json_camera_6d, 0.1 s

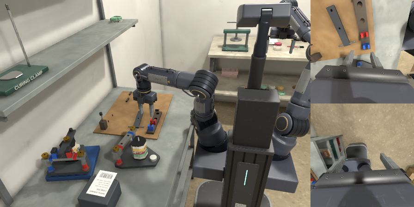R 667 -285 1292, 7 85 53, 96 8 -26, 110. L -44 46 1213, 6 85 53, 87 21 -44, 50. Base. Camera 799, -7 -85 -53
{"right": {"position": [0.667, -0.285, 1.292], "rotation": [0.267, -0.525, 0.808, 0.961, 0.081, -0.264], "gripper": 0.110}, "left": {"position": [-0.044, 0.046, 1.213], "rotation": [0.487, -0.486, 0.726, 0.871, 0.209, -0.444], "gripper": 0.050}, "base": [0.000, 0.000, 0.000]}

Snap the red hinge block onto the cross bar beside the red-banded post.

{"right": {"position": [0.667, -0.285, 1.292], "rotation": [0.266, -0.525, 0.809, 0.961, 0.082, -0.264], "gripper": 0.110}, "left": {"position": [-0.022, 0.049, 1.252], "rotation": [0.294, -0.527, 0.797, 0.953, 0.098, -0.287], "gripper": 0.050}, "base": [0.000, 0.000, 0.000]}
